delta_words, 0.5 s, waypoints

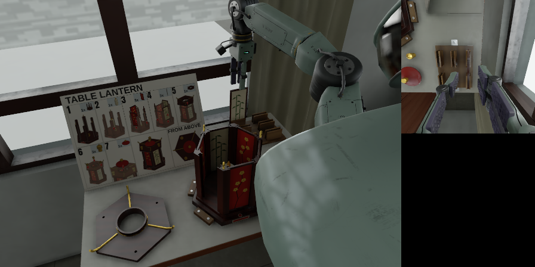R 117 448 859, 0 100 0, -29 0 96, 36. Base. Camera 653, -3 62 79, 100 4 0

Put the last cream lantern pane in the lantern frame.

R down 49 away 1 tipaway 0 close 8 B500500500
